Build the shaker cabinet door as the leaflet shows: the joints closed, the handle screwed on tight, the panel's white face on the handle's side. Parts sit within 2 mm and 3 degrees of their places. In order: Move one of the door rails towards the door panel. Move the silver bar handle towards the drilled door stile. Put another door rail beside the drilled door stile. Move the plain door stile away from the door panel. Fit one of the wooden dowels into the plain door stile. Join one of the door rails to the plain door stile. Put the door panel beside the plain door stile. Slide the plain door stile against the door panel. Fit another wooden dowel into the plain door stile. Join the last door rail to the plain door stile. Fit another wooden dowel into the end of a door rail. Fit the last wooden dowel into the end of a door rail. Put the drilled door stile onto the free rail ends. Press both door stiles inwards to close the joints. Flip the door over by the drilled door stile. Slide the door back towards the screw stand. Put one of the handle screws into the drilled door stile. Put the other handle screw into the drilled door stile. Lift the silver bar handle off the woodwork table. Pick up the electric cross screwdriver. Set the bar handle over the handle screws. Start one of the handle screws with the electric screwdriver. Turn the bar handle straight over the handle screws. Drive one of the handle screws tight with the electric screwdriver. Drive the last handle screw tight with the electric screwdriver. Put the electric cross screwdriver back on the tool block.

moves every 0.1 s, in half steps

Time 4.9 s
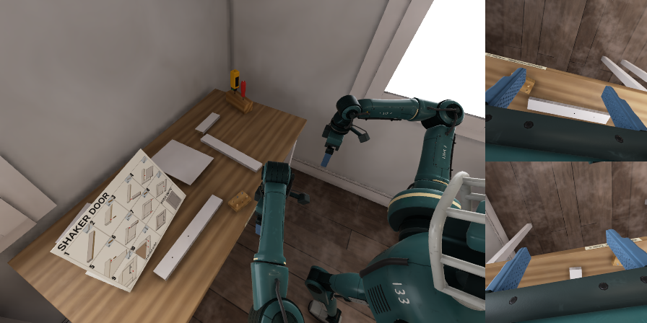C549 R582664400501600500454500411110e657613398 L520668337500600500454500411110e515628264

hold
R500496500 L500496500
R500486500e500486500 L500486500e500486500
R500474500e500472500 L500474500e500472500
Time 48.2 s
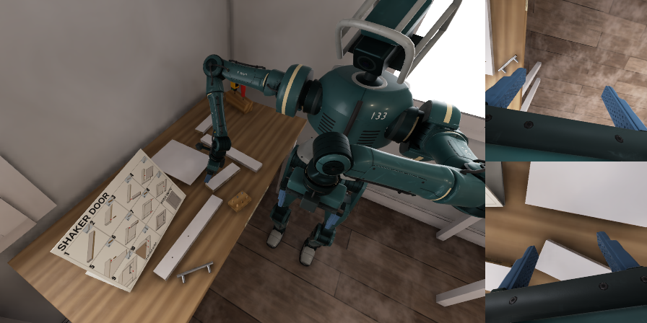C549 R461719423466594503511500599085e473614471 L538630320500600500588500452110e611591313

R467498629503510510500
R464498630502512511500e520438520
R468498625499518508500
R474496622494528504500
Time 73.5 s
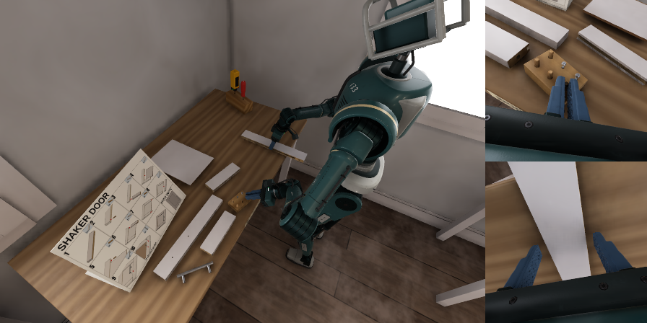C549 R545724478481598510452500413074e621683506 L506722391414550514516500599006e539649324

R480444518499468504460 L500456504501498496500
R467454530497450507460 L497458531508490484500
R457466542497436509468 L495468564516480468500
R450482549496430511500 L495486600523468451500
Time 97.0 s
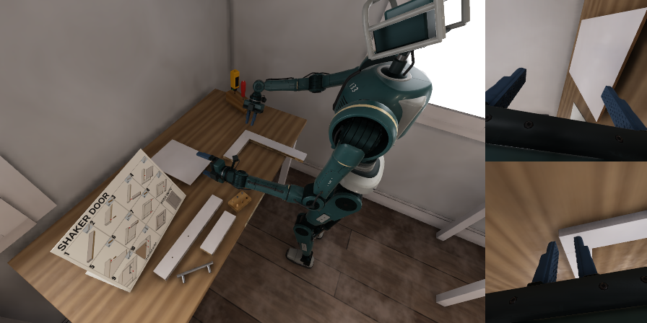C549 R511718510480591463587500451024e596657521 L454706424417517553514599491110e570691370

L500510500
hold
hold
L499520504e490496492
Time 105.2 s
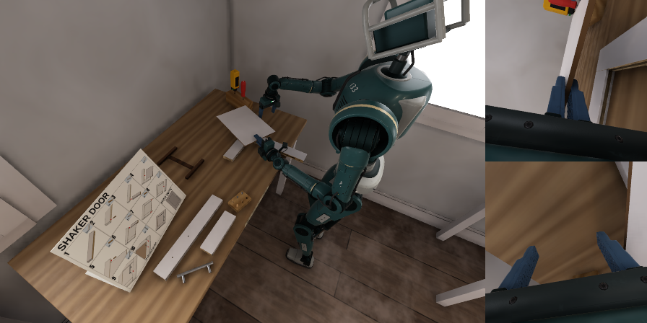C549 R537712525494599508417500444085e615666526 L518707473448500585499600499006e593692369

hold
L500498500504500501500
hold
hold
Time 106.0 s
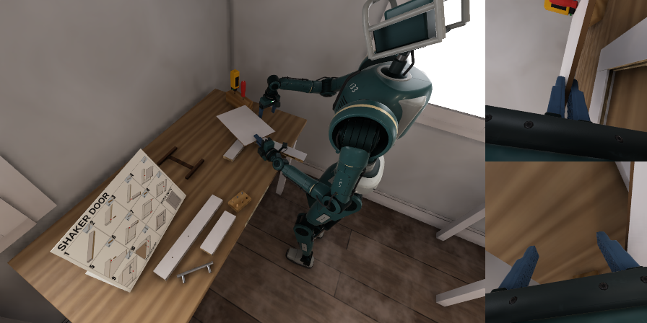C549 R537712525494599508417500444085e615666526 L518707473448499585499600500006e592692368

R500500500
hold
hold
hold
B497499504
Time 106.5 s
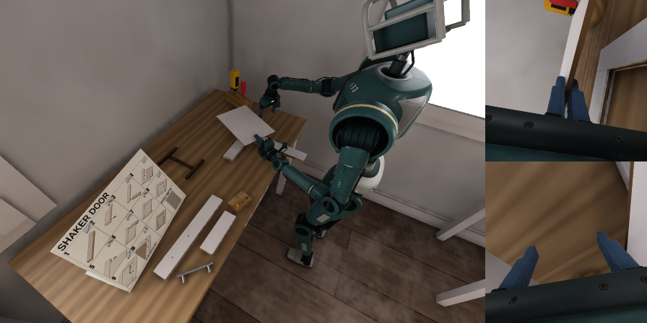C549 R537712525494599508418500443085e615666526 L518707473448499585499600500006e591692367

B490496516
B480492532
B471488547
B463484559
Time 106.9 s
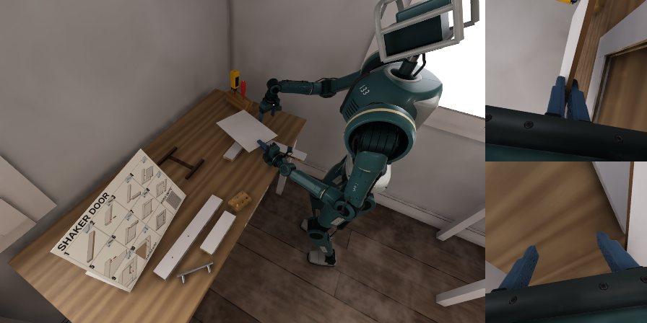C549 R536712514493599508424500435085e614666524 L523707460439499580499600500006e603692364

B458482567
B455481571
B455481572
B458481569
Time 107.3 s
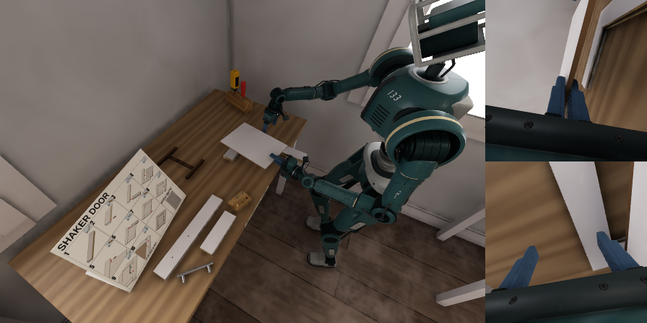C549 R539712492491599506439500421085e613666518 L538707436424499565499600500006e635692359

B463483562
B470487550
B477491537
B487495521
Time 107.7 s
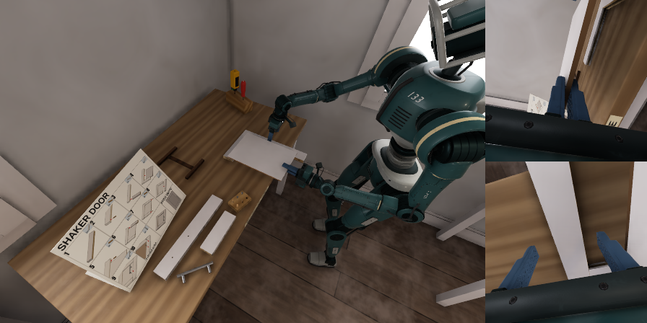C549 R543712478491599505450500413085e612666513 L549707423416499554499600500006e659692360

hold
hold
hold
hold
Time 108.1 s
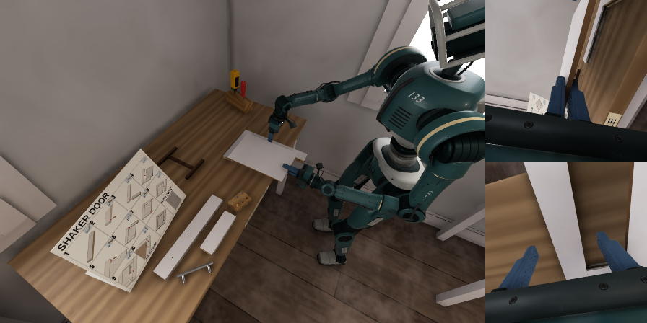C549 R543712478491599505451500413085e612666513 L549707423416499554499600500006e660692360

hold
hold
L500500500
hold
hold
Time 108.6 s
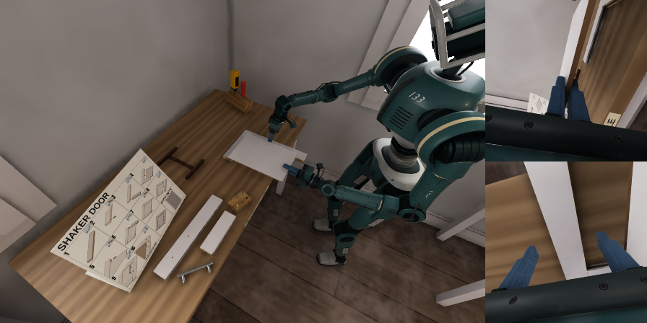C549 R543712478491599505451500413085e612666513 L549708423416499554499600499006e661692360

hold
hold
L489472489502500501500
L479446477501500498500
L475430469500502496500
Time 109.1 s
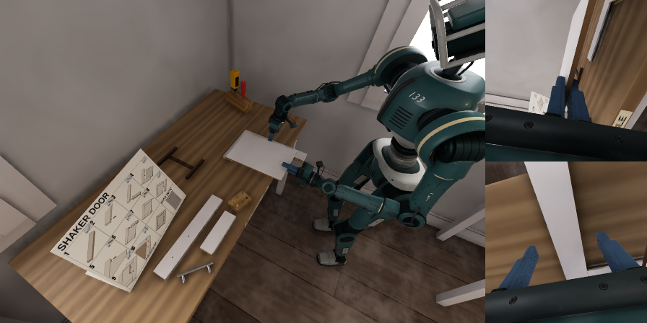C549 R543712478491599505451500413085e612666513 L546701420416502554502600499006e658691354

R500506500 L481436470498504495500e436476391
R499536504 L488448474499504497500e438470402
R497566507500500500486 L491462479500502500500e453472431
R499568508 L495478490e479486471
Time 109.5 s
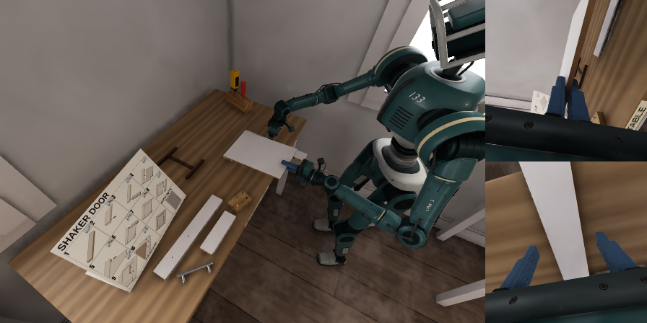C549 R542721479491599505451500413078e613668512 L544692415417507555506600496006e645685334

R500550504 L498492499502502501500e500500500
R500530500 Le507504509
R500516500502500501500 Le507504509
R500508500 Le507506509
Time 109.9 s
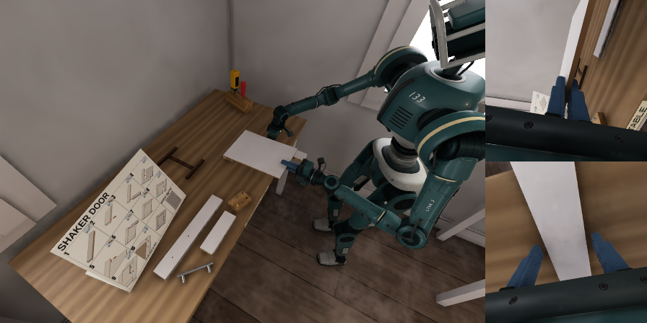C549 R542727479491599506451500413071e614669511 L544692415417507556506600496006e644685333

R500502500500500500500 Le508506507
Le508504507
Le508504507
Le508504507
Le506504507
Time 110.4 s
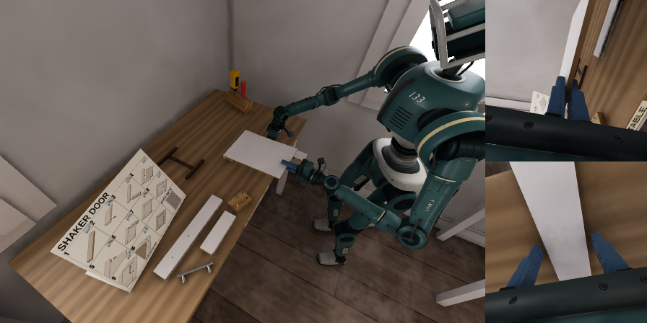C549 R542727479491599505451500413071e614669511 L544692415417507556506600496006e644685333

Le506504507
Le506504507
Le508504507
L500498500e496496494
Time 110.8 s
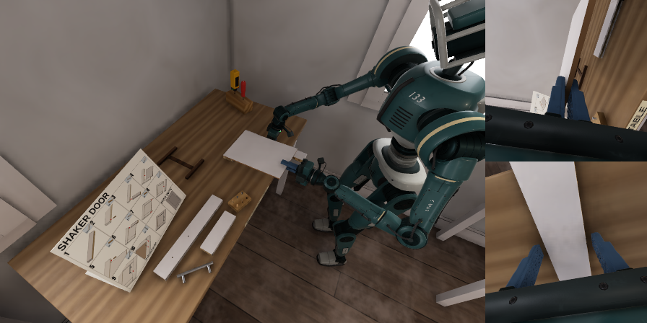C549 R542727479491599505451500413071e614669511 L544692415417507556506600496006e644685333

L500500500
Le476486478
hold
L500494500e462476471
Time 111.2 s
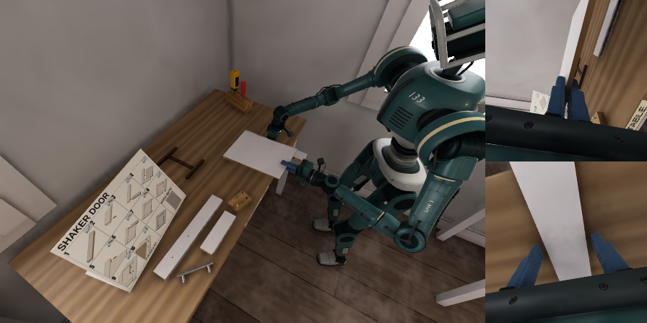C549 R542727479491599505451500413071e614669511 L544692415417507556506600496006e639682329

Le454470468
Le452466469
Le452466474
L499496502e449464477
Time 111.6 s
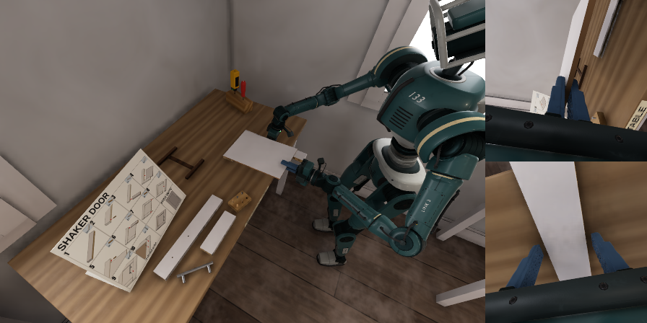C549 R542727479491599505451500413071e614669511 L544692415417507555506600496006e629675322

Le453466483
hold
hold
hold
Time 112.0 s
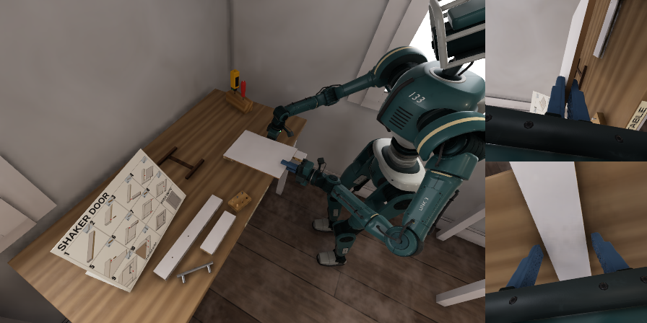C549 R542727479491599505451500413071e614669511 L544692415417507556506600496006e622670319

R500500500500500500482 L509528503502498505500
L519558507505496508500
L524574511505496508500
L520568514505498508500
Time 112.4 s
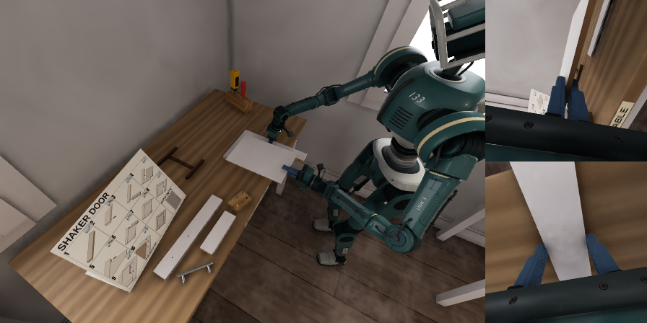C549 R542727479491599505451500413057e614669511 L547704416416501554501600499006e627676324

L521564518e501520530
L518554520e498514529
R500500500500500500495 L514548520e498514529
L514548520e499516532
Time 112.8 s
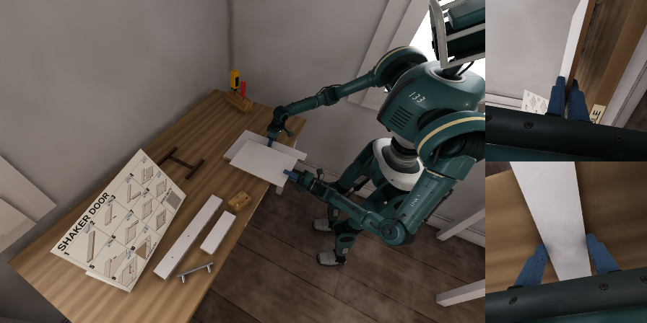C549 R542727479491599505451500413057e614669511 L551716420416500554500600500006e627680331

L511536515e499512525
L507524509e500508517
L504512506e499504508
Le499502502
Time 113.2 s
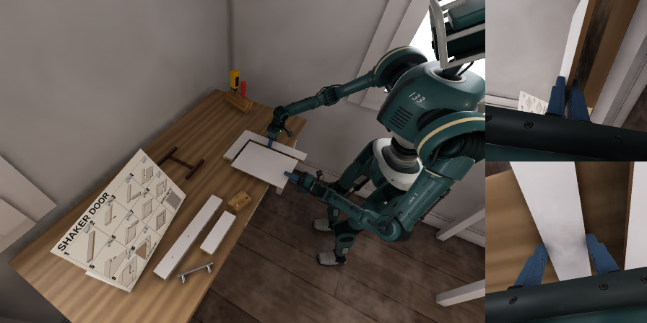C549 R542727479491599505451500413057e614669511 L552721422416501554501600500006e627682335

hold
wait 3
L501498498
L499500497
hold
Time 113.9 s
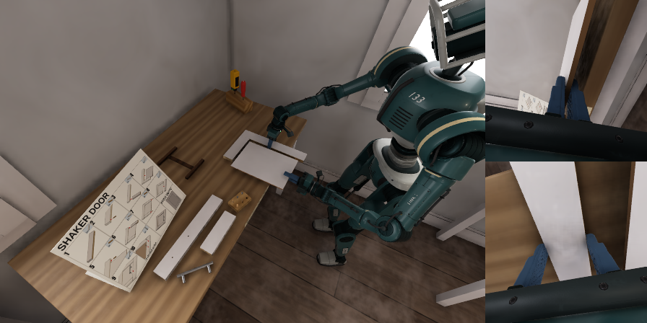C549 R542727479491599505451500413057e614670511 L552721422416501554501600500006e627682335

hold
hold
L498508510501502503500
L497520520501504503500
L495524524503504503500
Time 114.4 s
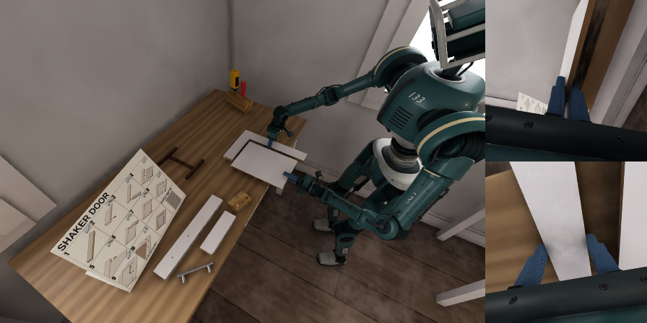C549 R542727479491599505451500413057e614670511 L552724424417500555500600500006e626683337

L496522522
L498518516501502503500
L498514512
L499510508
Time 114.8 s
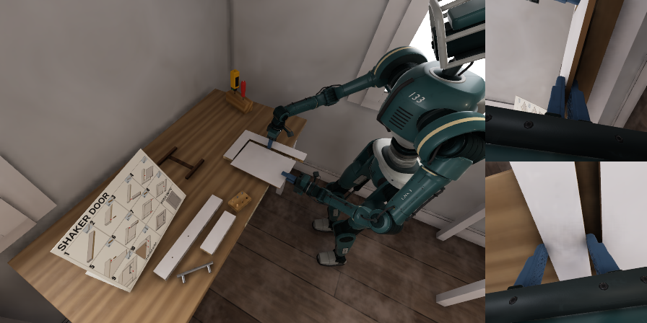C549 R542727479491599505451500413057e614670511 L551728428418499557499600500006e624684343

L500506506
L501502503
hold
hold
hold
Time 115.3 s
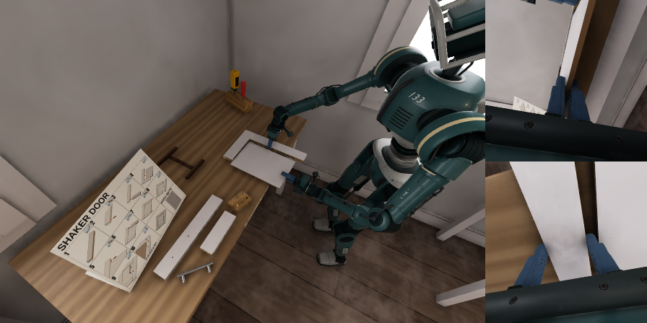C549 R542727479491599505451500413057e614670511 L551729428418500557500600500006e624684344

L498498499
L497498501502500501500
L497498501
hold
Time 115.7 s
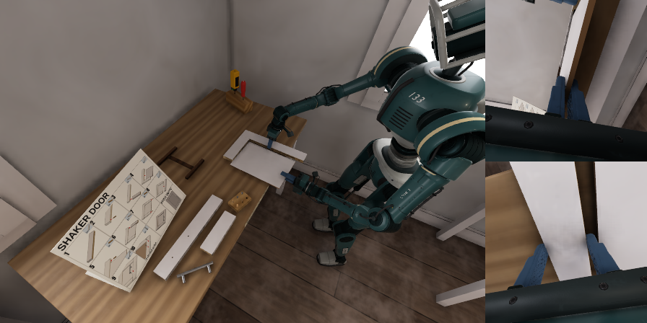C549 R542727479491599505451500413057e614670511 L551729429418500557500600500006e624684344

L497498501
L494498504
L492498504
L492496504
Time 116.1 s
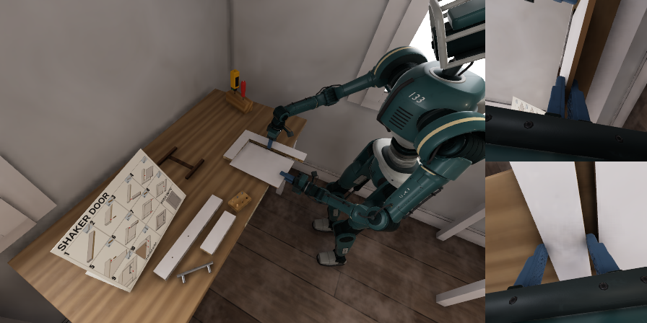C549 R542727479491599505450500413057e614670511 L550729429418500557500600500006e623684345

L492496504
L492496505
hold
hold
hold
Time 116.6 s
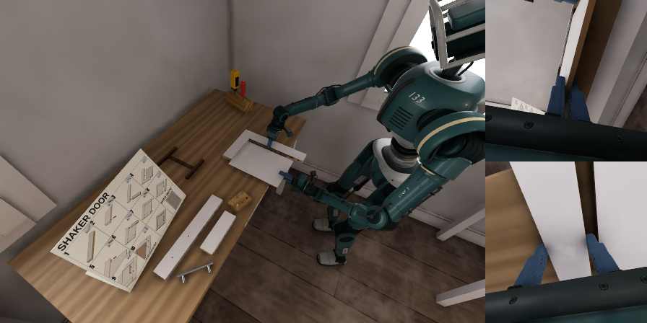C549 R542727480491599505449500414057e614670511 L549729430418500557500600500006e623684346

L503496497
L508496495
L510496495
L506496496
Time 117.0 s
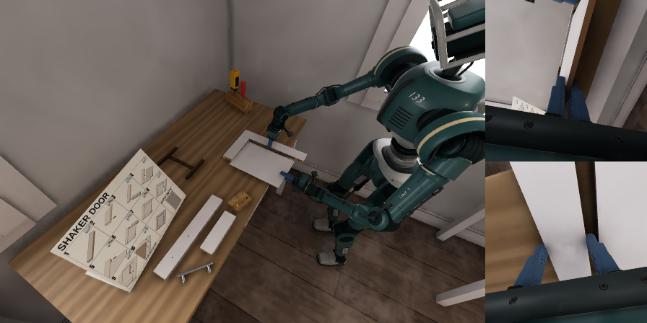C549 R542727479491599505450500413057e614670511 L550729429418500557500600500006e624684345

hold
hold
L502498501
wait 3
L497496501
L495496502
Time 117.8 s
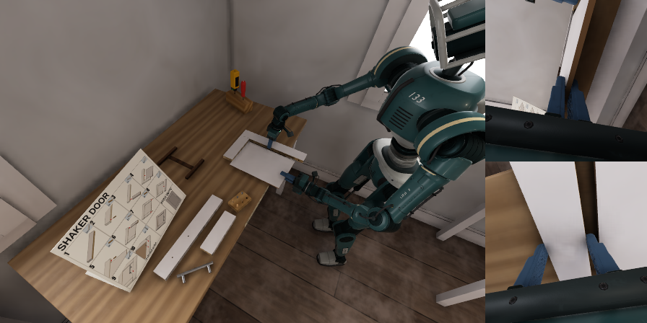C549 R542727479491599505450500413057e614670511 L550729429418500557500600500006e624684345

L492496504
L494498504
L493496506
L492496505
